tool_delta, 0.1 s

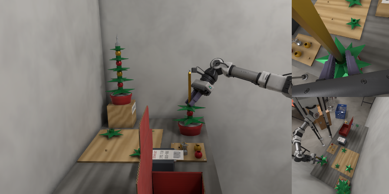R 192 370 1353, -65 70 -27, -38 1 92, 25. Base. Camera 512, -1 24 97, 100 4 0

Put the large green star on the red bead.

R500500500500500499519 B500500500
